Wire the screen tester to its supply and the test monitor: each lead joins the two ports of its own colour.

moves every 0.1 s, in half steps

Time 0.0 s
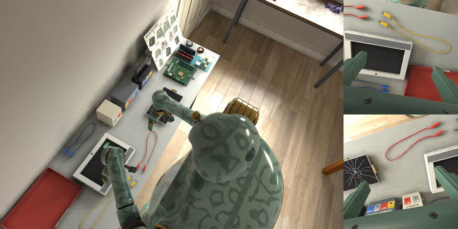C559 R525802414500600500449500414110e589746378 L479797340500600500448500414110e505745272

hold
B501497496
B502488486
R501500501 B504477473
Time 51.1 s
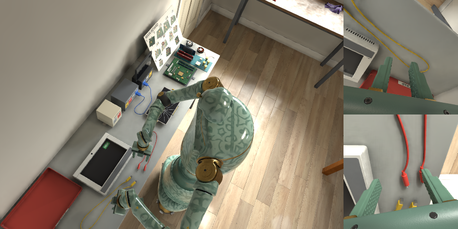C559 R509867384495598480597500477069e538820462 L480847313466594504488500401029e553784265

R499510485500500500465
R498516475
R498522469500498500490
R498528471
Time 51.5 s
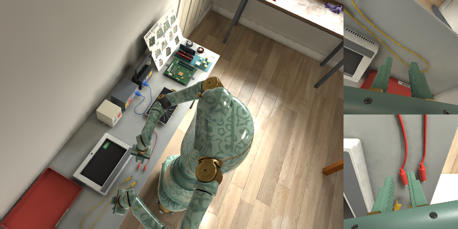C559 R508871379495598480597500477023e538821457 L480847313466594504488500401029e553784265

R498530477
R500528487
R500524494
R501518496
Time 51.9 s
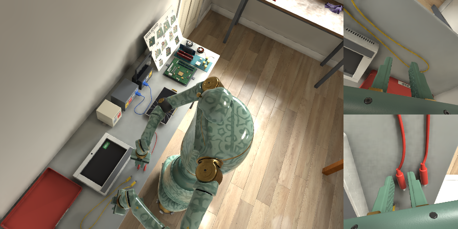C559 R508877376496598480597500478023e540823453 L480847313466594504488500401029e553784265

R499510498
R500504500
R500502500
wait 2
R500504500
hold
R500506500
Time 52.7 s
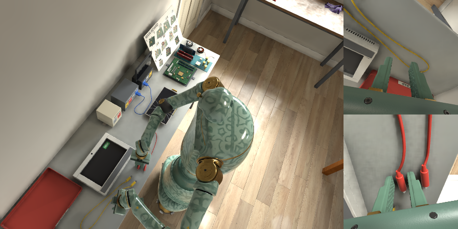C559 R508878376495598480597500478023e540823452 L480846313466594504488500401029e553784265

R500508500
R500510500
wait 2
R500508500500500500496
R500506500500500500484
R500504500
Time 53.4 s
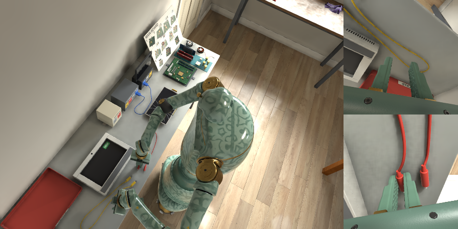C559 R508878376495598480598500478011e540823452 L480847313466594504488500401029e553784265

R500502500500500500494
R500500500500500500494
R500500500500500500495
hold
R500498500
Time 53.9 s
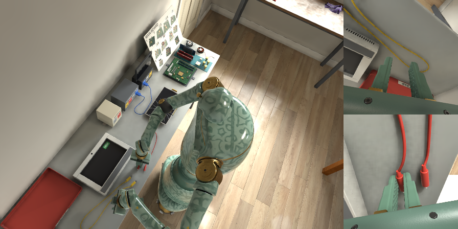C559 R508878376495598480598500478011e540823453 L480846313466594504488500401029e553784265

R500484500
R501464502500502500500
R502434506500510500500
R505410509499520498500
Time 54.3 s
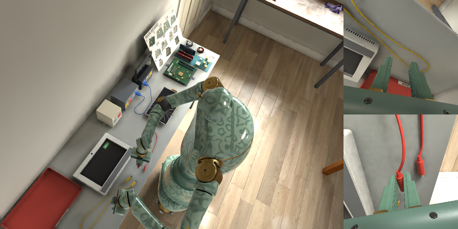C559 R508868376494598480596500473011e538821454 L480846313466594504488500401029e553784265

R505394515499530498500
R507384521502538499500
R509380520502542499500
R510378522501542497500
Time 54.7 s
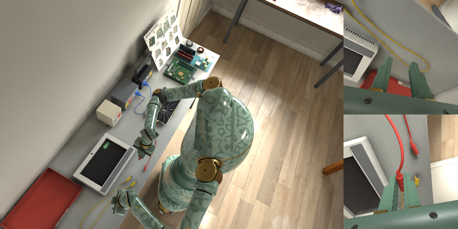C559 R510843380489598482585500447011e530808459 L480847313466594504488500401029e553784265

R508380523501542497500e460404514
R505386528501542497500e466398518
R497410546501542497500e478410533
R486438569501542497500e491430554
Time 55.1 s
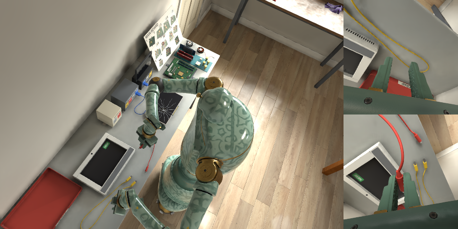C559 R510822388485598487565500424011e523788464 L480847313466594504488500401029e553784265

R473466592501542497500e505458575
R464486608502542499500e517476590
R460498616502542499500e525488591
R458500616502540499500e530492587
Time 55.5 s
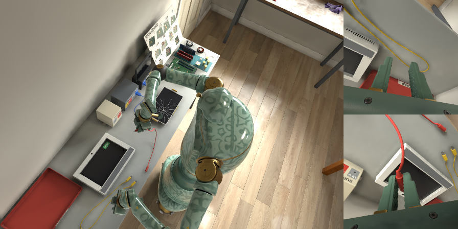C559 R502819411482598492539500408011e527782482 L480846313466594504488500401029e553784265

R459502614501540497500e535494581
R461504613501542497500e539498575
R467522605502542499500
R473544592502540499500
